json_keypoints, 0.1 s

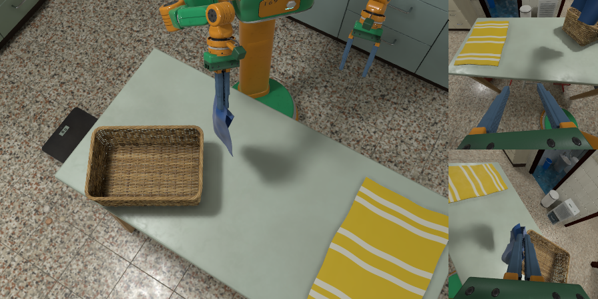R 480 -262 1197, 63 -15 -76, 13 -95 30, 4. L 378 165 1040, 53 -37 -76, -57 -82 0, 60. Camera 1056 -362 2274, -39 6 -92, 23 97 -3
{"right": {"points": [404.2, -243.7, 1288.3, 478.6, -250.5, 1193.6, 481.7, -272.9, 1200.7]}, "left": {"points": [314.2, 209.5, 1130.9, 355.2, 132.2, 1039.6, 400.9, 197.4, 1039.7]}}

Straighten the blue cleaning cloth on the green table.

{"right": {"points": [404.2, -244.2, 1283.2, 478.4, -249.8, 1188.1, 481.9, -274.6, 1195.9]}, "left": {"points": [314.4, 210.1, 1125.7, 355.4, 132.7, 1034.5, 401.1, 197.8, 1034.5]}}
